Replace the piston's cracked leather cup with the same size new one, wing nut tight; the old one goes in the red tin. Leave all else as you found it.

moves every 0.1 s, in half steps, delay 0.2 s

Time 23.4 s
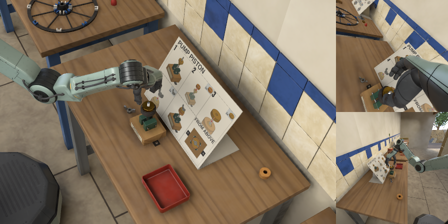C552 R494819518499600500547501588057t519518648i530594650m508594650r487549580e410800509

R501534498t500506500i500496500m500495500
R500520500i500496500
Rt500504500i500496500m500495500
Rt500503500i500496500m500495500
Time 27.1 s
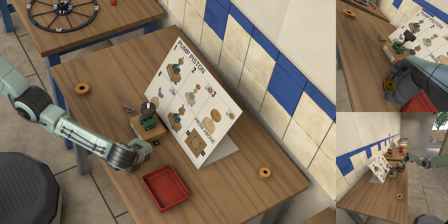C552 R486864474500600500547500588040t520526649i531585650m509585650r487552567e402798487

Ri500501500m500502500
Rt500495500i500505500m500505500r500500501
Rt500494500i500507500m500507500r500498505
Rt500495500i500505500r500496508
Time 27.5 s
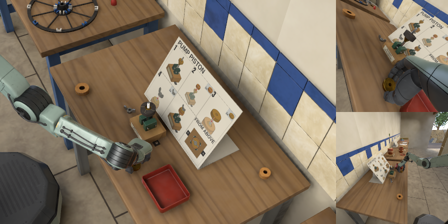C552 R486864474500600500547500588043t519524649i531587651m509587650r487552567e402799487

R500494500t500501500i500499500m499500500r500497508
R500468500t500499500i500501500m499501500r500499507
R505440503t500495500i500505500m500505500r500500505
R525424514t500492500i500509499m500509500
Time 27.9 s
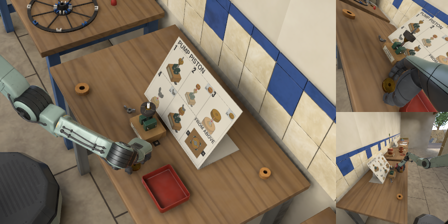C552 R486863474500600499547500588052t519520649i531591651m508592650r487548575e402799487

R544418523t500493500
R551416527
R549418534
R542420540
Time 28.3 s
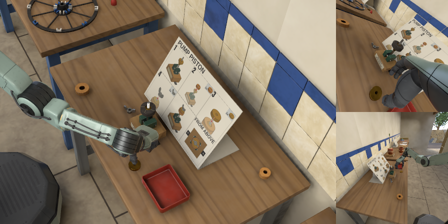C552 R493846477500600499547501588068t519513649i531600650m508600650r487549579e406794488

R537422550
R530426558
R525432568
R514440573
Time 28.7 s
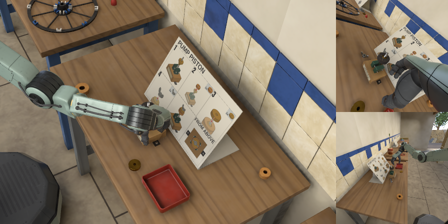C552 R502828487500600499547501588069t519512649i531600650m508600650r487549579e414784491

R502454576
R480482578
R465508576
R464532560
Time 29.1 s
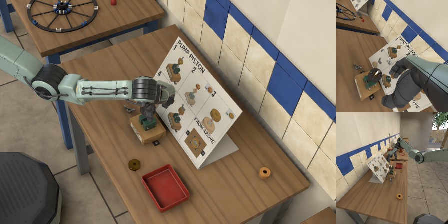C552 R504816503500600499547501588069t519512649i531600650m508600650r487549579e417785499

R472546541
R485558521
R495560505t500504500i500497500m500498500
R499544498t500507500i500494500m500495500
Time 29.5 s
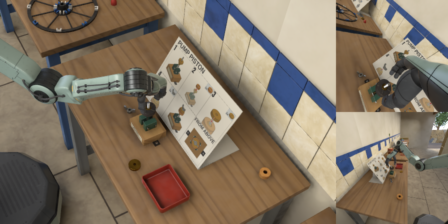C552 R497824515500600499547501588069t519512649i531600650m508600650r487549579e411798506

R499524498m500495500
R500508500t500504500i500495500m500495500
Rt500503500i500495500m500495500
R500500500t500503500i500495500m500495500
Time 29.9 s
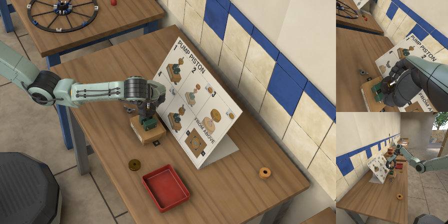C552 R497832515500600500547501588058t519518649i531595650m508596650r487549579e409801507

Rt500504500i500495500m500495500
Rt500499500i499501500m500495500
Rt501504499i499499500m500499499
Rt501509499i499497500m500497499r500500498
Rt501514498i500494499m500495498r500500496
